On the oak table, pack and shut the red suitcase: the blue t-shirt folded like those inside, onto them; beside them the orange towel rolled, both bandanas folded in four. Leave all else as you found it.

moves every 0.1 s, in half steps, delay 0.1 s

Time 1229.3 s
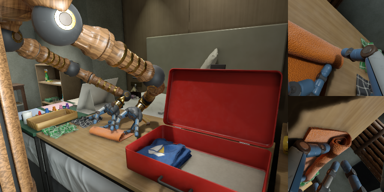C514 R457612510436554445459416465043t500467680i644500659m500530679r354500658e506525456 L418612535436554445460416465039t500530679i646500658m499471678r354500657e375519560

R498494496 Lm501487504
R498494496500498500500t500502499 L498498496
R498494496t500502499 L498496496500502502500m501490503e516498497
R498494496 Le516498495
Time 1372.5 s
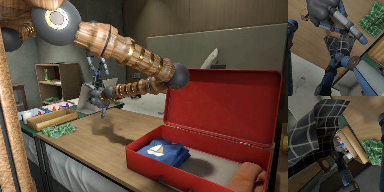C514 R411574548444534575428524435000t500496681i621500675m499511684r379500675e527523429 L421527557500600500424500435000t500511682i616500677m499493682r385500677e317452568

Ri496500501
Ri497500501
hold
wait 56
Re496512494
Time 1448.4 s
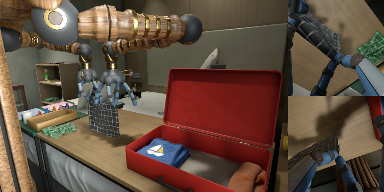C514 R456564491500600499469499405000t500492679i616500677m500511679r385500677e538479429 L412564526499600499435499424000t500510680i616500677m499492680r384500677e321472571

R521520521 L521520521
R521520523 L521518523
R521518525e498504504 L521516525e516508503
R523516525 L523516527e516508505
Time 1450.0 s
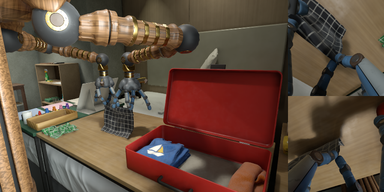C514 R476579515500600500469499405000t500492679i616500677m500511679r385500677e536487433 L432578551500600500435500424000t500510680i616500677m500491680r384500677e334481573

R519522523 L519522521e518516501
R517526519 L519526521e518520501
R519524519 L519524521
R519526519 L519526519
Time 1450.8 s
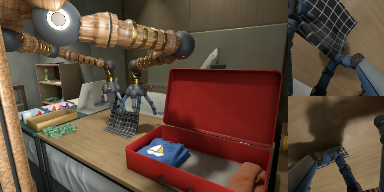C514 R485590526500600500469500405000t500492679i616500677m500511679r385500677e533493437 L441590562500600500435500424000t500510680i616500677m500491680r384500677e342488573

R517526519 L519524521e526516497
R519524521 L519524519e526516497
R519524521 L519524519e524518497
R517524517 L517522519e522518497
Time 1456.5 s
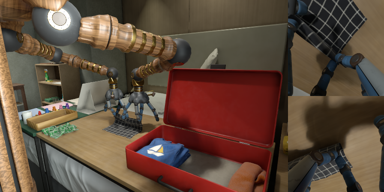C514 R487602528500600500469500405000t500492679i616500677m500511679r385500677e531499438 L443602564500600500434500425000t500510680i616500677m500491680r384500677e344495572

R483508477 L481508475
R483508477 L481508475
R483510477 L483508475
R483510477 L483508477
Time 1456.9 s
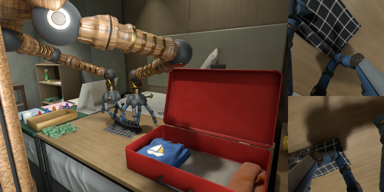C514 R483604523500600500469500405000t500492679i616500677m500511679r385500677e531501436 L439604559500600500434500425000t500510680i616500677m499491680r384500677e342496572

R483510477 L483508477498500500500
R485508477 L483510477
R483508477 L483510475
R483510477 L483508475e494502500
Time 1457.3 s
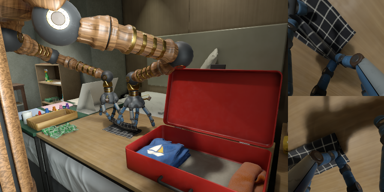C514 R479606519500600500469500405000t500492679i616500677m500511679r385500677e532503435 L435606554500600500434500425000t500510680i616500677m499491680r384500677e339498571

R483510477 L483508477
R485512479 L483510479
R487514481 L485514479
R491518486 L489518483
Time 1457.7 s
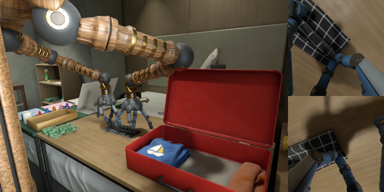C514 R476609515500600500469500405000t500492679i616500677m500511679r385500677e532505433 L431609550500600500434500425000t500510680i616500677m499491680r384500677e337499571

R494524492e494510506 L492522490
R500526498 L498526498
R504524502 L504526502
R508518506 L508520506
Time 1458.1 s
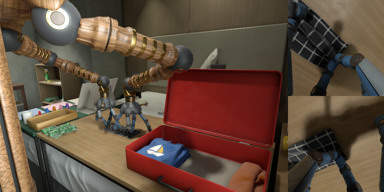C514 R475614514500600500469500405000t500492679i616500677m500511679r385500677e531507434 L430614548500600499434500425000t500510680i616500677m499491680r384500677e337503570

R510514508 L510512510
R508508506 L510508508
R506504504 L508504504
R502502502
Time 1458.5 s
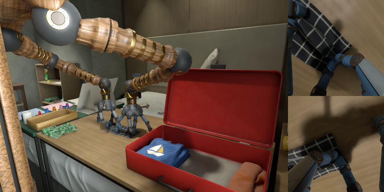C514 R477617516500600500469500405000t500492679i616500677m500511679r385500677e530508435 L432618551500600499434500425000t500510680i616500677m499491680r384500677e339505570

L500498498502500500500
hold
hold
hold
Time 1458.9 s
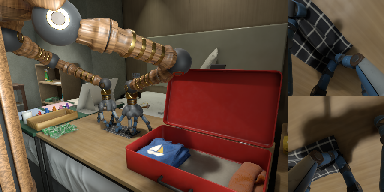C514 R477618516500600500469500405000t500492679i616500677m500511679r385500677e530509435 L432618551500600500434500425000t500510680i616500677m499491680r384500677e339505570

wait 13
R500500498 L500500498
R500502498 L500502498
R500502498 L500502498
R500502498
hold
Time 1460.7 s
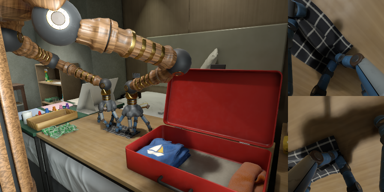C514 R477618516500600500469500405000t500492679i616500677m500511679r385500677e530509435 L432618551500600500434500425000t500510680i616500677m499491680r384500677e339505570

hold
hold
L500500498
R500500498
R500502498
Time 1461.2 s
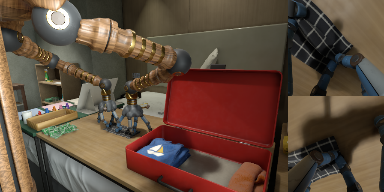C514 R477618516500600500469500405000t500492679i616500677m500511679r385500677e530509435 L432618551500600500434500425000t500510680i616500677m499491680r384500677e339505570

R500504496 L498500498
hold
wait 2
Rt500516490i501500499m500478486r498500500 Lt500484490i501500499m501523485r499500500
Rt500504495i512500494m500491492r489500495 Lt500496495i511500494m501509492r489500494
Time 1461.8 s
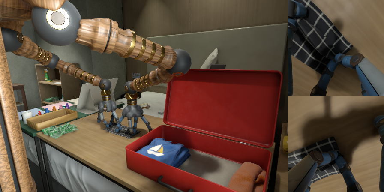C514 R477619516500600500469500405000t500492679i616500677m500511679r384500677e530509435 L432619551500600500434500425000t500510679i616500677m499491680r384500677e339505569

Rt500483501i517500491m500510498r479500488 Lt500512499i524500485m501489498r480500489
Rt500481501i522500486m500519500r478500486 Lt500518500i522500486m500478500r479500487
Rt500480501i516500489m500521503r484500489 Lt500519501i516500489m500477502r484500489
Rt500486500i513500490m500513502r489500491 Lt500510501i509500493m500486502r488500491
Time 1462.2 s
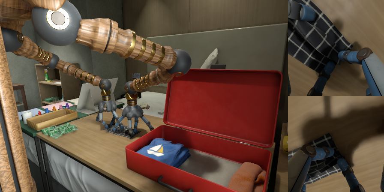C514 R477619516500600500469500405031t500475679i638500664m500525678r361500663e530509435 L432619551500600500434500425033t500527679i640500662m500475678r361500664e339505569

Rt500491500i508500494m500505501r493500494 Lt500503500i506500495
Rt500495500 Lm500499500
Rt500499500 Lt500499500
R498500496t500505498i499500501m500496498r501500501 L498500496
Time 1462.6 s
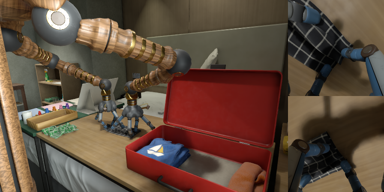C514 R477619516500600500469500405043t500466679i646500657m500529678r354500657e530509435 L432619551500600500434500425041t500530679i645500658m500470679r354500658e339505569

R496502492t500510496i495500504m500489495r506500505 L496500494
R496502490t500514495i492500507m500483492r508500506 L496500494
R498500492t500510496i492500506r508500506 L496500494
R498500492t500494504i503500497m500511505r495500496 L496500494
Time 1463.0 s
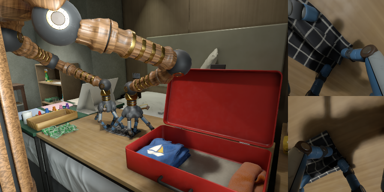C514 R477620515500600500469500405014t500480674i639500663m500514671r362500663e530510434 L432619550500600500434500425040t500530679i646500658m500470679r354500658e338506569

R498502492i507500494r494500495 L496500494
R498502492r494500495 L496500494
R498504492t500494503m500507503r497500498 L496500494
R498504492m500506503 L496500494m500500501
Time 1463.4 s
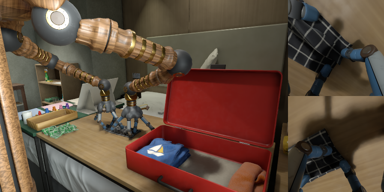C514 R476619514500600501469501405033t500473677i646500657m500526677r354500658e530510433 L431619549500600500434500425040t500530679i646500658m500470678r354500658e338506569

R496504490t500494503m500506503
R496504490m500507503 L498500496
R496504490t500495502 L496502494
R496504490m500507503 L496502494
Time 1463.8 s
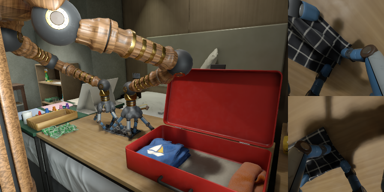C514 R476619513500600501469501405039t500470679i646500657m500528678r354500658e531510432 L430619549500600500434501425040t500530679i646500658m500470679r354500658e337506569

R496504490 L496500494
R498502494t500498501
Rt500499501m500507503
hold
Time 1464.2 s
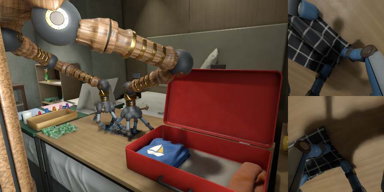C514 R476619512500600501469501405041t500469679i646500657m500529679r354500658e531510432 L430619548500600500434501425040t500530679i646500658m500470679r354500658e337506569

hold
R500498496t500499500 L498496498
R500492496 L498490498
R500484498t500500499m501505501 L500480498
R498474498t500502500m501501500 L498472498500498500500m500500499
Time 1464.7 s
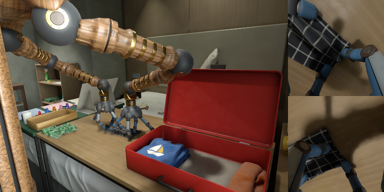C514 R476618511500600500469500405046t500468680i646500657m500534681r354500658e531509432 L430618548500600500434500425040t500530679i646500658m500470679r354500658e336505569

R498468496m500496498 L498468500
R500466496t500501500 L498466500500498500500
R500468498m499496499 L498468498
R500472498 L498472498498498502500e504482504
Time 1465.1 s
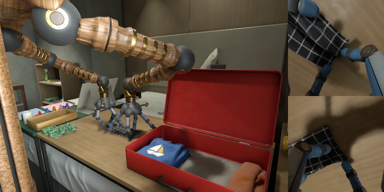C514 R476611511500600500469500405042t500470679i646500657m500531679r354500658e533505431 L429611548500600500435500424040t500530679i646500658m500470678r354500658e334502570

R500478498 L500478500
R500486498498502500500 L500484498
R500494498 L500492498
R500496498500500500500
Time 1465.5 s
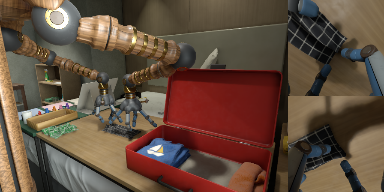C514 R475607511500600500469500405040t500470679i646500657m500530679r354500658e533504431 L429607548500600499436499423040t500530679i646500658m500470678r354500658e334499571

R500498498
hold
Lt500497500m500502500
L500500496502498500500t500495500m500504500
L502502494502496500500t500495500
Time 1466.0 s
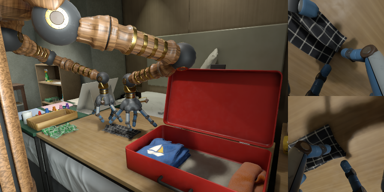C514 R476607511500600500469500405040t500470679i646500657m500530679r354500658e533503431 L429607549500600499436499423037t500528679i646500658m500471679r354500658e335499571

L504506494500496500500m500504500
L506510494500494500500t500498499m500502499
L508512494502492498500t500493497i496500504m500509496r503500502
L508512494502492498500t500499500i501500500m500501500r500500499
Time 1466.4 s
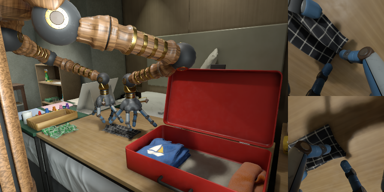C514 R476607511500600500469500405040t500470679i646500657m500530679r354500658e533504431 L430609548500600500439500421028t500523678i646500658m500475678r355500658e336502570

L508514496502494500500t500497499i498500502m500505498r502500501
L506514496502496500500t500494497i495500504m500510496r505500504
L506514496500498500500t500501501i501500499m500498501r498500499
L506516498t500505502i504500496m500495503
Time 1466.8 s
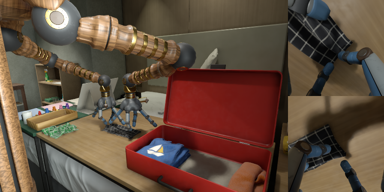C514 R476607511500600500469500405040t500470679i646500657m500530679r354500658e533504431 L432612547500600501442501418014t500517676i641500662m500484675r359500661e338505570

L506516500t500506503i505500496m500493504
L504514500i505500496e514508499
L502514500e512502501
L502512500e508506498
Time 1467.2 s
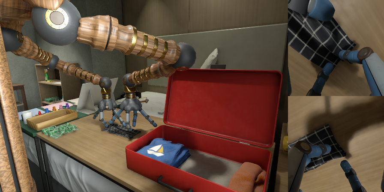C514 R476607511500600500469500405040t500470679i646500657m500530679r354500658e533504431 L433616548500600500442500418027t500523679i645500659m500477679r354500658e339506569

L502508500
L500504500
L500502498
hold
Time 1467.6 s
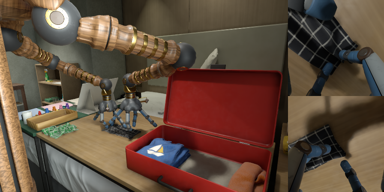C514 R476607511500600500469500405040t500470679i646500657m500530679r354500658e533504431 L433618548500600500442500418027t500523679i645500659m500477679r354500658e340507569

hold
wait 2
L498500498
L498502498
L500504498
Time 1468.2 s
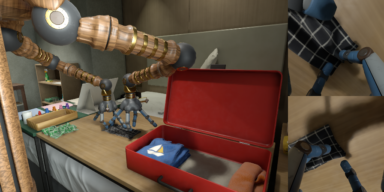C514 R476607511500600500469500405040t500470679i646500657m500530679r354500658e533504431 L433619548500600500442500418027t500523679i645500659m500477679r354500658e340507569

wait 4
L500500498
L500502498
hold
L500502498
hold
Lt500501500
hold
hold
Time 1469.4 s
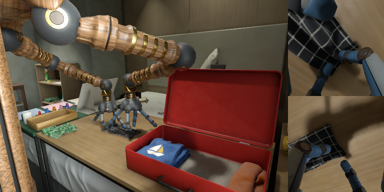C514 R476607511500600500469500405040t500470679i646500657m500530679r354500658e533504431 L434619548500600500442500418027t500523678i645500659m500477679r354500658e340508569

Lt500507500m500494500
L498502498t500515500m500486500
Lt500522500m500479499
Lt500523501m500476500
Lt500518501m500481500
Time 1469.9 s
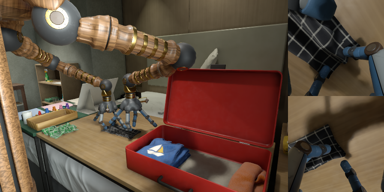C514 R476607511500600500469500405040t500470679i646500657m500530679r354500658e533504431 L434619548500600500442500418065t500543677i645500659m500458678r354500658e340508569

Lt500512501m500495501
Lt500499500i501500499m500506500r501500501
Lt500487498i497500502m500517497r505500504
Lt500480495i493500506m500523492r507500506
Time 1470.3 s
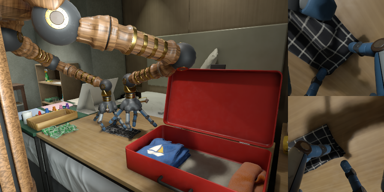C514 R476607511500600500469500405040t500470679i646500657m500530679r354500658e533504431 L433619548500600500442500418067t500546677i642500661m500459677r356500659e340508569

L500502498i492500507r508500506
Lt500491498i493500505m500510497r508500506
Lt500510505i509500492m500484507r493500494
L500500498i512500490
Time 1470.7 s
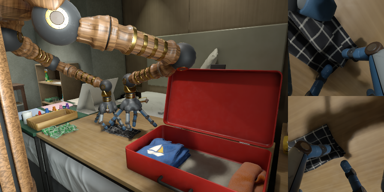C514 R476607511500600500469500405040t500470679i646500657m500530679r354500658e533504431 L433620548500600500442500418042t500534675i635500666m500472673r362500664e340508569

L498500498
Lt500507503m500493502
L498504496t500507503m500494502
L498504496t500508503m500494502
L496502496t500509503m500494502
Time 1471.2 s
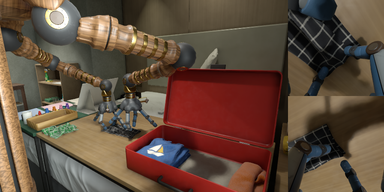C514 R476607511500600500469500405040t500470679i646500657m500530679r354500658e533504431 L434619548500600500442500418060t500539677i646500658m500460678r354500658e340508569

Lt500509503m500494503
L498502496t500508503
Lt500508503m500495502
L498502496m500495502
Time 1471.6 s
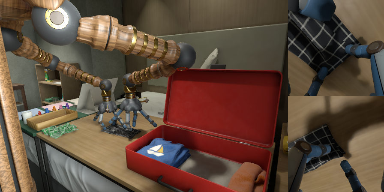C514 R476607511500600500469500405040t500470679i646500657m500530679r354500658e533504431 L433619548500600501442500418066t500543679i646500658m500458679r354500658e340508569

L496502494
hold
hold
Lt500505501m500495501
L498502496
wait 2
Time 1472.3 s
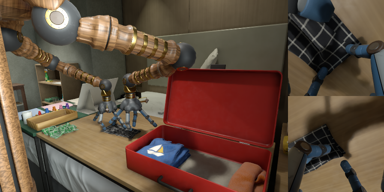C514 R476607511500600500469500405040t500470679i646500657m500530679r354500658e533504431 L433619548500600501443500418067t500544679i646500658m500457679r354500658e339508569

hold
Rt500495500m500505500 L498492496t500495500m500505500
L496480496t500488500m500511500
L496464500t500486499m500513499
L494452504500498500500t500493498i499500501m500509497r502500502
L484448509500494500500t500498500i500500499m500502500r500500499
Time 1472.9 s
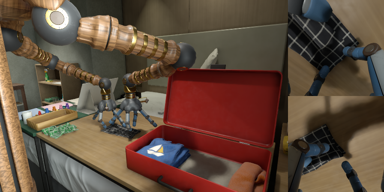C514 R476607511500600500469500405050t500465679i646500657m500534679r354500658e533504431 L432614548500600501443501418045t500532679i646500658m500467679r354500657e337505570

L473448517498488500500t500498499i500499500m500502499r501500500e468466507
L463458522498486500500t500492497i496500503m500510496r504500503
L455466526500486500500t500501500i501500499m500499500r499500499
L451472526500486502500t500497499i498500501m500505498r501500501
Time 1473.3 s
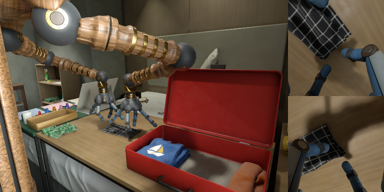C514 R476607511500600500469500405050t500465679i646500657m500535679r354500658e533504431 L426604552501600500450500413033t500526677i643500659m500474676r357500659e327498570

L449474528500486502500t500503502i503500498m500496503r497500498
L447476526500484500500t500499500i501500500m500502500r499500500e448482492
R500498498 L445478524500482500500t500494497i495500505m500509496r505500505e446482490
R498492500500506500500 L443476517500478502500t500501501i499500500m500498501r500500499e445484487
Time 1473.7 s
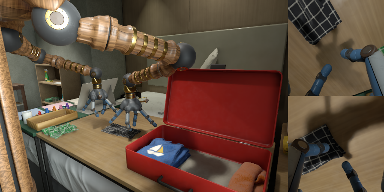C514 R475607512500600500469500405050t500465679i646500657m500535679r354500658e533504431 L414598559501600500461500408035t500528678i646500658m500473677r354500658e314494568

R496482502500512500500 L441476513500472502500i502500498r498500498e447486486
R494472506500518500500 L441476511500468500500e445488481
R492464508502524500500 L442476507500468500500t500502501i503500497r497500497e445490479
R488466509502530500500 L444478503500468500500i504500496r496500496e449488480
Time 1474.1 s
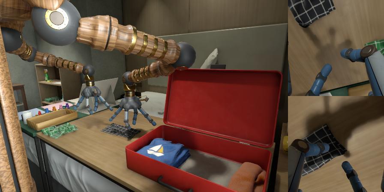C514 R474603513500600500459500409050t500465679i646500657m500535679r354500658e533502432 L401593562500600500482500402039t500529679i643500660m500471678r357500660e300491563

R487474511500534500500 L446482500500466502500e449496478
R487482513498536500500 L452484496500466502500i503500497r497500497e455500478
R485484515500534500500 L456490490500466502500e459504478
R485488513500534500500 L463494484500466500500e467508478
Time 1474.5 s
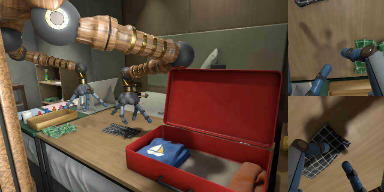C514 R472597516500600500436500423050t500465679i646500657m500535679r354500658e532503435 L390590562500600500507500400040t500530679i641500662m500470678r358500661e288490558

R487488513500534500500 L469496481500466500500i503500497r497500497e471510481
R487490513500534500500 L473498479500466502500i503500497e477510485
R487490513500536500500 L475498481500466502500i503500497r497500497
R487492515502536500500 L475498481500466500500i506500494r497500497
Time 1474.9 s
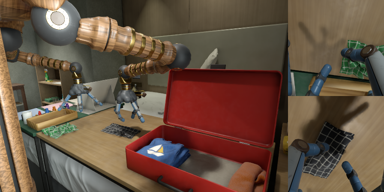C514 R469595520500600500418500443050t500465679i646500657m500535679r354500658e529505438 L383589558500600500534500406040t500530679i639500663m500470678r360500663e281492553

R487494513502534500500e487506517 L477500481500466500500r494500495
R485496511500534500500 L479500481500468500500
R487496513500534500500 L483498485500474500500r495500496
R487498513500534500500 L488498489500480500500r497500497
